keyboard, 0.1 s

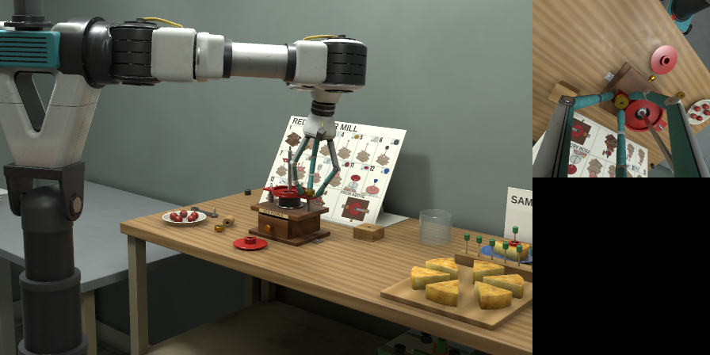R 118 431 1818, -12 99 10, -84 -16 52, 35, tips 0 -24 200, 20 12 199, -20 12 200. Base. Camera 566, 0 21 98, 100 -1 0

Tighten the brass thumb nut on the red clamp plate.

> i1 q11 l1 x1
